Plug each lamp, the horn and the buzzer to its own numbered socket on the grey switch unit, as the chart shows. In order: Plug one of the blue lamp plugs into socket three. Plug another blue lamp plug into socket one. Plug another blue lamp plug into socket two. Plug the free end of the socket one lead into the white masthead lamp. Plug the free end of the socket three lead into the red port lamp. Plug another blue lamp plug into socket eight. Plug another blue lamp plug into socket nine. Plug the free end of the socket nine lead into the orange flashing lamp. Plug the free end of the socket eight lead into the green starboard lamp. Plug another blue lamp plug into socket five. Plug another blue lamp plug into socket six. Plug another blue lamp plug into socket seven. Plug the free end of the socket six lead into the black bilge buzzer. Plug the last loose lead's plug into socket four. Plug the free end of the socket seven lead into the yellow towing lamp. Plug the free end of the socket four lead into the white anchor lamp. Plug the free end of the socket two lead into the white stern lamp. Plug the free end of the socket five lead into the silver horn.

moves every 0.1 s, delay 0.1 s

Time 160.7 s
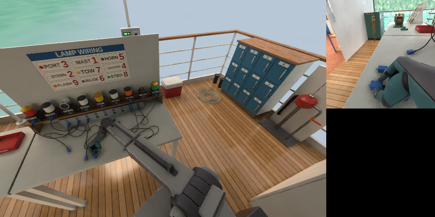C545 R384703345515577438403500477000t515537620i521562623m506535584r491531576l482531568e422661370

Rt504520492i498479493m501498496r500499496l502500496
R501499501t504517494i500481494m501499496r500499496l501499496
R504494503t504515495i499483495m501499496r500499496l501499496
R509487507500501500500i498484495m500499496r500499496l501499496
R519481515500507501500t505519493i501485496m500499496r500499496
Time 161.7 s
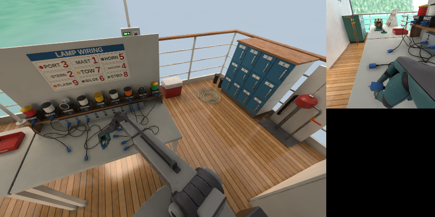C545 R401691358494577436400500509000t512536622i516560622m507532573r492528566l483531557e445651372

R536489528500528500500t506531483i503472488m500501498r500500497
R534490528500529500500t509533482i501469486m500501498
R531491530501529499500t513535479i503465482r500501498
R529491533501529499500t515534480
R525492536501529500500
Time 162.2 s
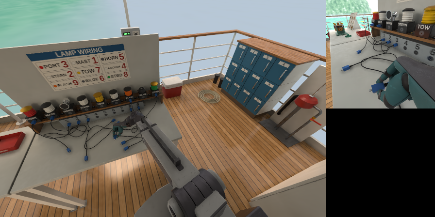C545 R417685374463577448418500557000t505539620i518559622m507533570r492529564l483531556e471645366

R522493537500529500500t517534480i505466483
R519494539500528500500t518535479
R518493541501528499500
R517492541501528499500
R516490540501527500500
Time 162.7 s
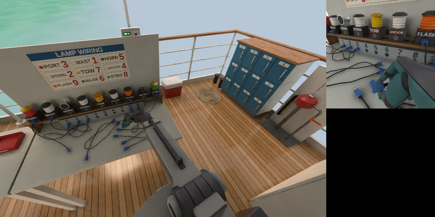C545 R427681395442577472457501590000t504539620i518559622m507533570r492529564l483531557e482641363

R516487538501528500500t520535479
R518485536501529499500
R520485533501529499500
R522487530501530499500
R526493526501531500500
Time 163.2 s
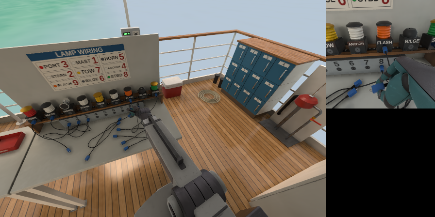C545 R437674414437577504507501600000t505539620i518559622m507533570r492529564l483531557e483635363

R529499523501531500500t520536478i505467484
R532506520501531499500
R535510517501530499500
R538511513500529499500
R540510509500529499500
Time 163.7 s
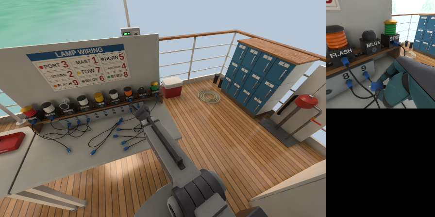C545 R455676426448577536558501582000t512537621i517560622m507533570r492529564l483531557e480636362

R543507506500528499500
R545504503500526499500t506537477
R546503498500524498500
R546503495500521498500t499536477
R541503499500516499500
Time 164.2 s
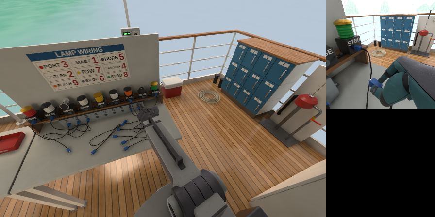C545 R479679427470577556588501547000t523537621i516560622m507533570r492529564l483531557e483638362

R534503504500511499500t497536478i507465483
R524503507499506499500
R514502507t495529484i506470488l501500500
R506501505t494521490i504478493m500499499r500500498l501500499
Rt495516493i503482495
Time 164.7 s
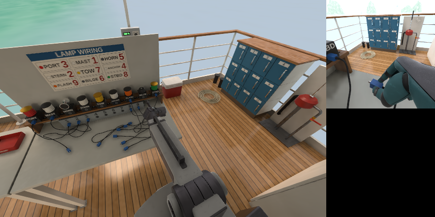C545 R493680429478578559594500535000t517538621i516562622m507533570r492529564l483531556e489639365

Rm500500499
Ri501483495l500500501
hold
Rt505518492m500500501
B500501500
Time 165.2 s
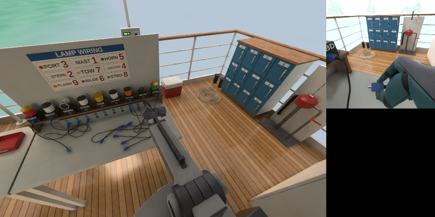C545 R493680429478578559594500535000t509537621i517561622m507532569r492529563l483531556e489639365

B501505500
B502512500
B503518500
B503524500
B504529500
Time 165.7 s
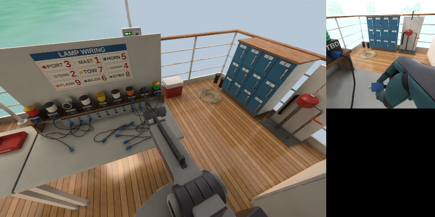C545 R493680429478578559594500535000t509537621i517561622m507532570r492529563l483531556e490639366

B505535500
B506540501
B506546501
B507550500
B508554500
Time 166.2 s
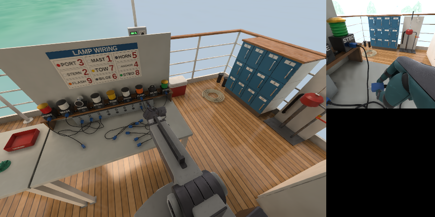C545 R493680429478578559594500535000t508537621i517561622m507532570r492529563l483531556e492639366

Rt507517493l501500501 B509559500
B509563500
B509565501
B510568501
B510570500
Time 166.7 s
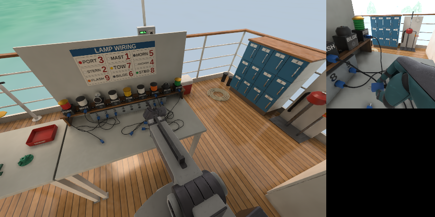C545 R493680429478578559594500535000t509537621i517561622m507532570r493529563l483531556e493639366

B510572500
B511574500
B511575501
B511575501
B511574500
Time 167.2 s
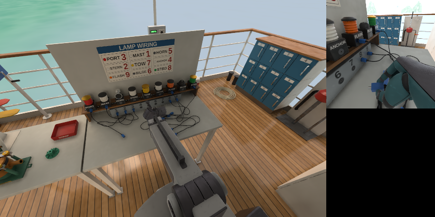C545 R493680429478578559594500535000t509537621i517561622m507532570r493529563l483531556e494639367

B511574500
B510573501
B510571501
B510569500
B510566500
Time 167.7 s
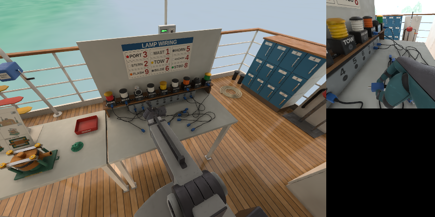C545 R493680430478578559594500535000t509537621i517561622m507532570r493529563l483531556e493639367

Rt507518493i501485496 B509563500
R501500501 B509560500
B508556500
B507552501
B507547501
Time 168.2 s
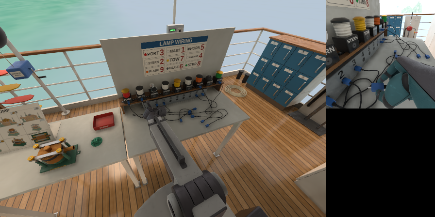C545 R493680429478578559594500535000t509537621i516561622m507532570r493529563l483531556e493639366

B506543500
B505538500
B505532500
B504526500
B503520500
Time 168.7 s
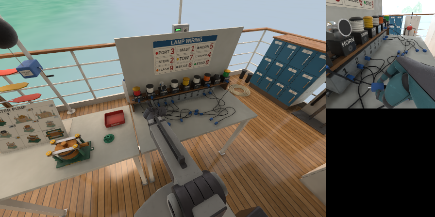C545 R493679430478578559594500535000t509537621i516561622m507532570r493529563l483531556e491639366

B502514500
B501508500
hold
hold
hold
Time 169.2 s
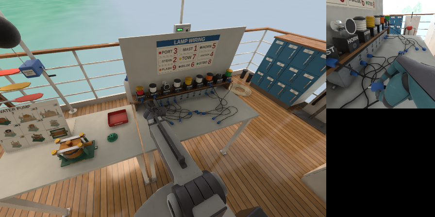C545 R493680430478578559594500535000t509537621i516561622m507532570r493529563l483531556e490639365

hold
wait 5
Rt506519492
R501500502
R507499505
R515498510
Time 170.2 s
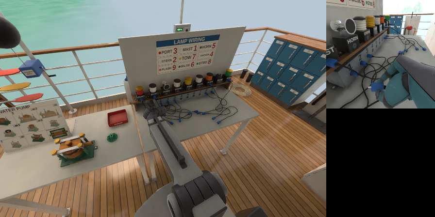C545 R493680430478578559594500535000t509537621i516561622m507532570r493529563l483531556e490639365

R527498517
R537498524
R544499527
R546500528t506523489i503481494
R548501527t507527487i504477492
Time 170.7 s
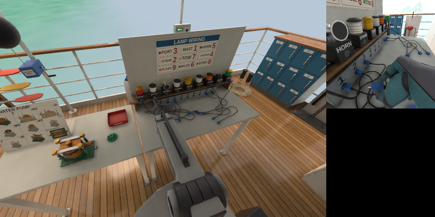C545 R508679439478578559594500535000t509536621i516561622m507532570r493529563l483531556e502638374

R548503527t508530484i505473489
R548505527t509532482i506469487
R548507527t510535479i506466484
R547508526t510536478i506464483
R547510526500501500500t512535479
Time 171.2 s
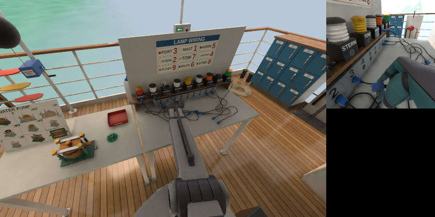C545 R533681453478578559594500535000t507538620i516561622m507532570r493529563l483531556e522640387

R547512526
R546514527
R544516528501501499500t520533482i505467481
R540518528t522537482i505467480
R532518527
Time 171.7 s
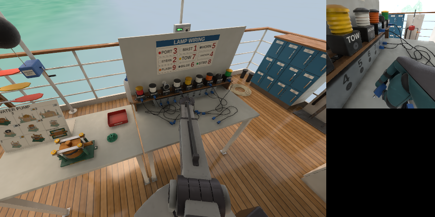C545 R558687468478578559594500535000t495543616i519550619m507532569r493529563l483531556e542646401

R522516525t520513499i500502501m500500502r499501500l501500502
R511512519t509514496i499507506m498499503r499501501l501500504
R503508513t509517493i499505504
Rt508512496i498508505m498499503r500500501
Rt508517493i499503502m499499504r500500501l500500503
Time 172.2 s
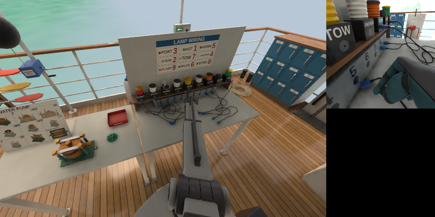C545 R568694479478578559594500534000t510550617i521531610m508534571r492530565l483531558e550653412

Rt509526485i501496497m499499503r500500499l501500502
Rt510522489i502499500m499499500r499500497l501500500
Rt507510496i499510506m499499498r500500496l501500496
Rt506506498i498513507m499499498
Rt505500501i498517509r500499497l500500496
Rt505496502i498520509m499499498l501500500
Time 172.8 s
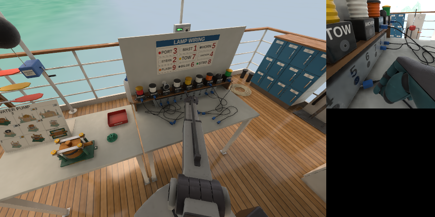C545 R568695479479578559594500534000t509550617i521533611m508534571r492529564l483531556e550653413

Rm498500502r499500502l501500505
Rt505497502m498501506r499501506l500500508
Ri500511505m499501508r499501507l500500509
Rt505498502m499501508r500501505l500501507
Ri500511504m499501509r500501503l500501505
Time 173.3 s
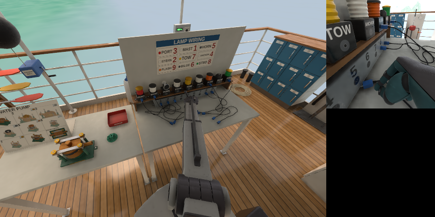C545 R568695479479578559594500534000t509547618i520542616m507534572r492529569l483531561e550653413

Rt504498501m499501509r500501502l500501504
Rt504498501i500510503m499501509r500500502
Rm499501510l500501503
hold
Rt504501500i501505502m500500508
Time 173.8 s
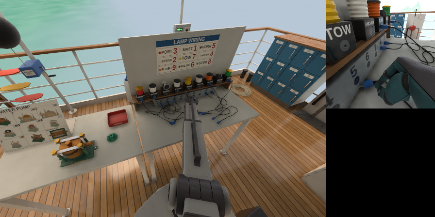C545 R568695479479578559594500534000t509544620i520550619m506535576r492530575l482532567e550653413

Rt502504499i501500500m500500504r500500498l501500500
R494496497t501499500i501502501m500500504r500500499l501500500
R486491494500499500500t500489500i500510502m500500505r500500501l500500502
R475484488500493500500t500482500i499517503m500501504r499501503l500501503
R466480482500485500500t499483500i498516502m500501503l500501503
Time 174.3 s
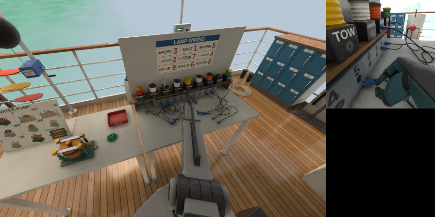C545 R564692477478578559593500536000t512537621i521558622m506535582r492530575l482532568e548652411

R461482479500478500500t500489500m500501504
R459486479500474501500t501496500i498504500r500500501
R458492479501472501500t502499501i498501500
R458497479501472501500i498500500
R461503481500477501500i498500500
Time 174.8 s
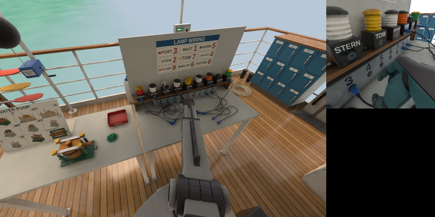C545 R542685465455577545571499571015t513524621i518571623m506536586r491531578l482533570e544645398

R466506484500484501500
R475507488500492501500
R484505492500497501500t501501500i499500500
R492503496
hold
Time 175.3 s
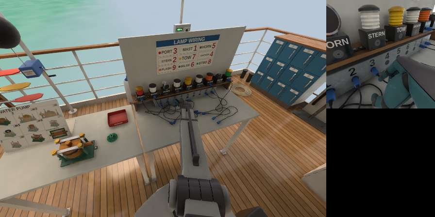C545 R528687458447577536556500583015t514524622i516571623m506536586r491531578l482533570e540646391

hold
Ri500499500
hold
hold
hold
R499501501
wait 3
B500498500
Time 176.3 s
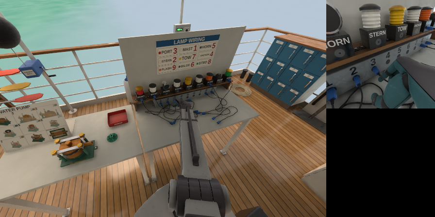C545 R528687458446577536555500583014t514524622i515570623m506536586r491531578l482533570e540647391

B498493500
B495485500
B493477500
B491469500
B489461499
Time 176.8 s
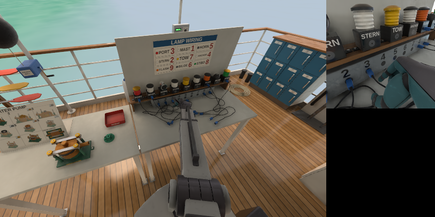C545 R528687458447577536555500583014t514524622i515570623m506536586r491531578l482533570e539647391

B487455499
B485450500
B484446500
B484443499
B483442499
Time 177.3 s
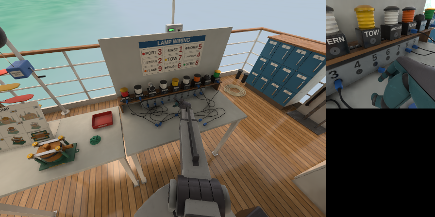C545 R528687458447577536555500583014t514524622i515570623m506536586r491531578l482533570e537647390

B483442500
B484444500
B484446500
B485451500
B487456499
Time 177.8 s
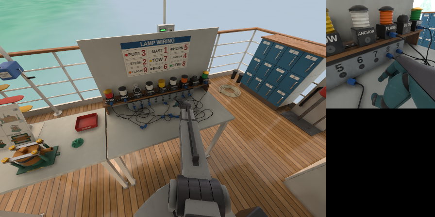C545 R528688458446576536555500583014t514524622i515570623m506536586r491531578l482533570e537647390

B489462499
B491470500
R498500500 B494478500
B496486500
hold
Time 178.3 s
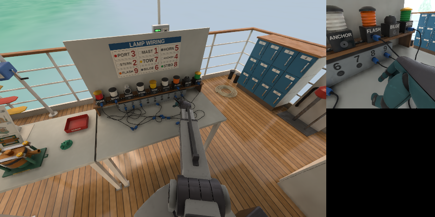C545 R527688458446576536555500583014t514524622i515570623m506536586r491531578l482533570e538647391

hold
hold
hold
R499500501
R493499503
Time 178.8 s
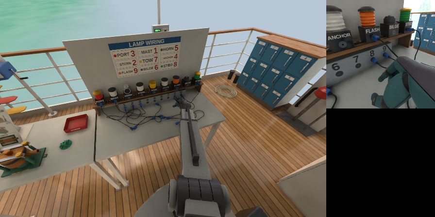C545 R528687458446577536555500583014t514524622i515570623m506536586r491531578l482533570e540647391

R486497506
R474494510
R464493513500499500500
R458495515
R457498515500499500500
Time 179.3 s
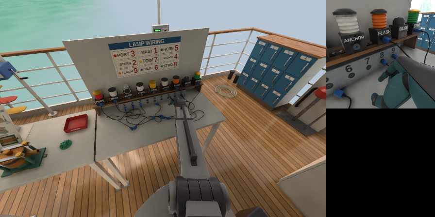C545 R515685462446577535555500584014t514524622i515570623m506536586r491531578l482533570e531645394

R462502514
R470506512
R481507508
R489506505
R496504503
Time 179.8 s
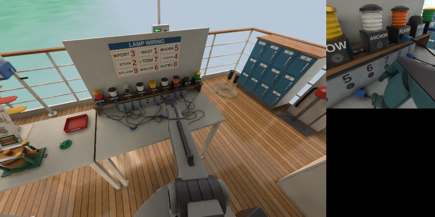C545 R500687468446577535554500584014t514524622i515570623m506536586r491531578l482533570e517646401

hold
hold
R500500500
R498501501
R492507505
R485514510
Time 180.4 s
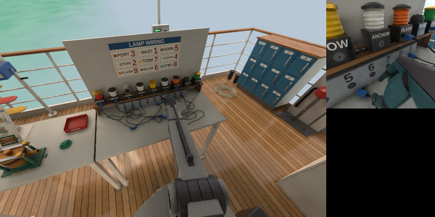C545 R498688468446577535554500584014t514524622i515570623m506536586r491531578l482533570e516647401

R480521514
R479525514
R482524512
R487521508500501500500
R494515504
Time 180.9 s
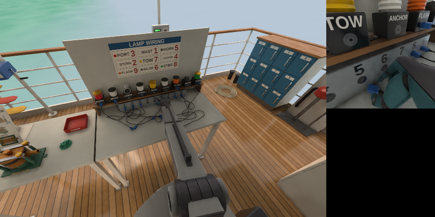C545 R489699475446577535555500584014t514524622i515570623m506536586r491531578l482533570e508657408

R498509502
R499504501
hold
R500500500
hold
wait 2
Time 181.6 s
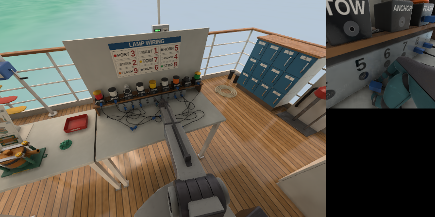C545 R488703475446577535555500583014t514524622i515570623m506536586r491531578l482533570e506660409

Rt501503500i500494499
Rt500504500i500492499
Ri500494499
Rt500504500i500499500
Rt500504500i500500501
hold
Rt500504500i500498500
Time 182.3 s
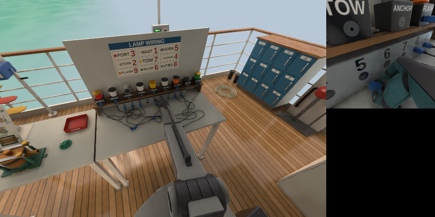C545 R488703475446577535555500583006t515530622i515564622m506536586r491531578l482533570e506660409

Rt500504500i500496499
Rt500504500i501495499
Rt500501500i500499500
Rt502513495i502488497m500499499r500499498l501500499
Rt504527487i505473490m500498496r500499496l501499497
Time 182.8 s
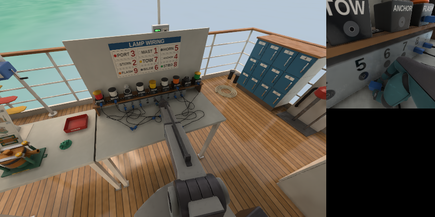C545 R488703475446577535555500583001t515533622i516562622m506536586r491531578l482533570e506660409

Rt505536479i507463482l502499496
Rm500498496r500499496l502499496
Rt505535480i507462481m500498496r500499496l502500496
Ri508462481m501499496r500499496l501499496
R501497498m501499496r500499496l501499496
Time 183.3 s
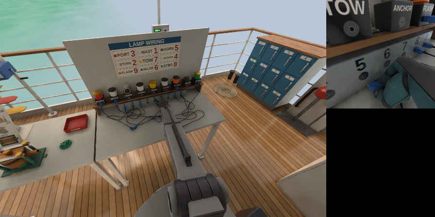C545 R488703475446577535555500583000t514536621i517560622m506533581r492530573l484531564e506660409

R502491495m501499496r500499496l500499496
R501489492500506500500t507535480m500499496r500499496
R499490490499517500500m500499496r500499496l500500497
R497492490499526499500m500499496r500499496
R497492491500532499500
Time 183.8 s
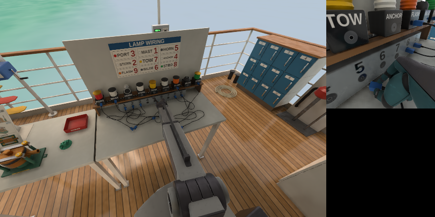C545 R488699472453577542568501574000t514536621i516560622m507532575r492528568l483530559e503657405

R496492491500532499500m500500497r500500497l500501499
R494493490500527499500
R493494489500520499500
R493496490500511499500i508463481m500501498r500501497
R494499492
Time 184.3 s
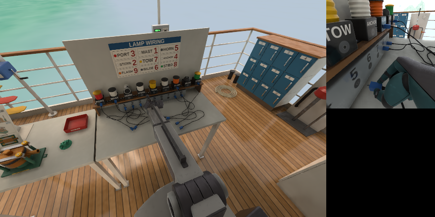C545 R486695466477577559593500536000t514536621i516560622m507532571r492528566l483531557e483653402

R496500496
hold
hold
hold
Rt509535479
hold
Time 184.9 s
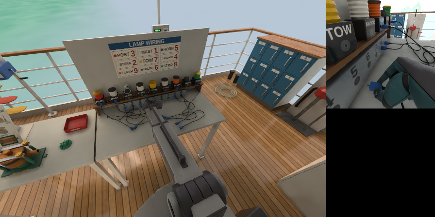C545 R485695465478578559594500535000t514536621i516560622m507533570r492529564l483531556e480653400

R501500500
hold
hold
R499501506501502501500
R496502511503503501500
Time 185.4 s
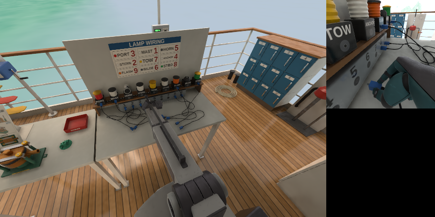C545 R485695465478578559594500534000t517536621i516560622m507533570r492529564l483531556e480653400

R495502514504503501500
R495502513504503501500
R496501511
R497500508t505535479
R498500507
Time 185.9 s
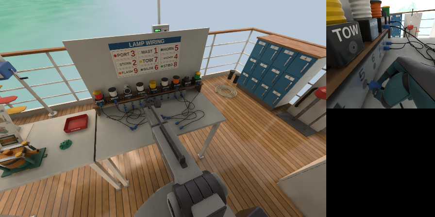C545 R483695471480574564595500530000t517536621i516560622m507533570r492529564l483531556e477656405

R498500506
R499500505
hold
hold
R499501503
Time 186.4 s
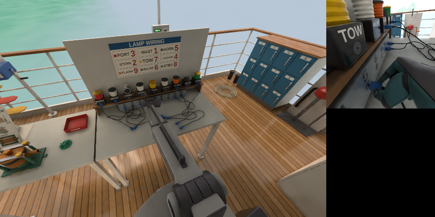C545 R482695473480574564595500530000t515536621i516560622m507533570r492529564l483531556e476656407

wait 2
R499501503
R498501504
R497501505
R496501505
R496501506
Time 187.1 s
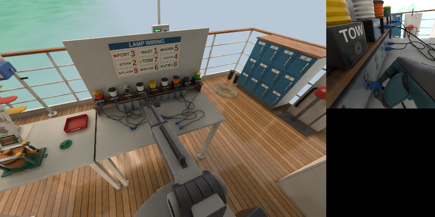C545 R482695473480574564596500530000t514536621i516560622m507533570r492529564l483531556e476656408

R497501507
R497502507
R496502508
R496502509
R496502508t509533481
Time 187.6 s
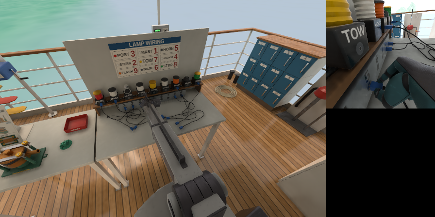C545 R481695475480574564596500529000t513537620i516561622m507533570r492529564l483531556e475656409

hold
R498502506
R499502504
R500502501
R500502500
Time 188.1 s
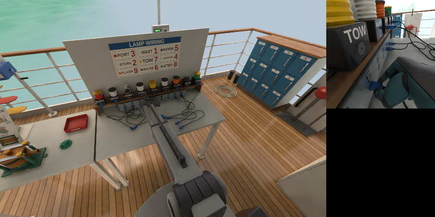C545 R482695475480574564596500529000t514537621i516561622m507533570r492529564l483531556e475656410

R501501499
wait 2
R500501501t505527487i505471488
Rt502510496i502490497r500500499
R500500501t500499500i500501500r500500501l499500500
R501499500r499500500l499500500
